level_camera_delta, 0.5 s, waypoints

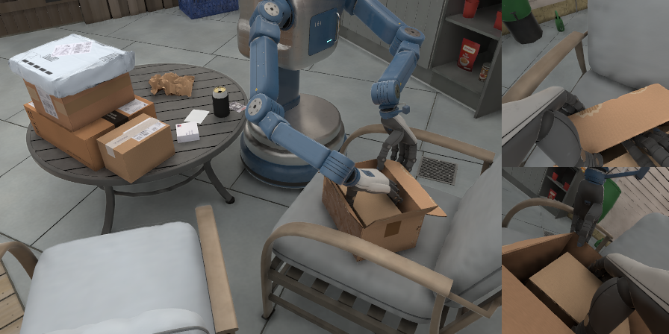R 353 1015 1036, 12 99 3, 91 -12 39, 136, tips 21 -6 177, 32 166 169, 6 149 179, -17 146 173, -41 151 144. L 470 977 1179, -32 82 -47, -86 -46 -23, 87, tips 22 -11 176, 30 -121 178, 6 -117 178, -18 -114 173, -39 -116 156. Camera 1538, -3 63 78, 100 4 0

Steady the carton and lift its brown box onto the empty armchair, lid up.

R499504500500501503487t504528503i500509494m499504499r500502500l500500500 L500500500500500500484t500490500i500509500m500500500r500500500l500500500
